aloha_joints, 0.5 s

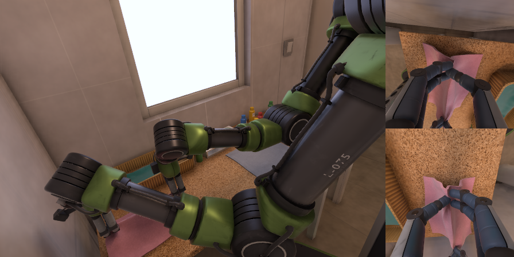R joints -53 34 73 -39 -96 -109, 495 210 86, 0 0 -100, -90 44 0, 0, tips 0 -7 142, 12 8 144, -12 8 145. L joints 24 18 98 29 -88 137, 581 384 86, 0 0 -100, 90 -43 0, 0, tips 0 1 139, 12 -2 143, -12 -4 144. Torso joints 595. Base. Camera 171 510 517, 52 -72 -45, -84 -52 -13
[0.417, 0.316, 1.716, 0.513, -1.539, 2.391, 0.00, 0.000, 0.001, 0.139, 0.012, -0.002, 0.143, -0.012, -0.004, 0.144, -0.922, 0.590, 1.278, -0.689, -1.679, -1.908, 0.00, 0.000, -0.007, 0.142, 0.012, 0.008, 0.144, -0.012, 0.008, 0.145, 0.595, 0.000, 0.000, 0.000]

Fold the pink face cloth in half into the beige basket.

[0.397, 0.348, 1.780, 0.503, -1.616, 2.454, 0.00, 0.000, -0.012, 0.131, 0.012, 0.009, 0.137, -0.012, 0.011, 0.136, -0.910, 0.595, 1.374, -0.696, -1.752, -1.983, 0.00, 0.000, 0.012, 0.132, 0.012, -0.008, 0.137, -0.012, -0.008, 0.136, 0.595, 0.000, 0.000, 0.000]
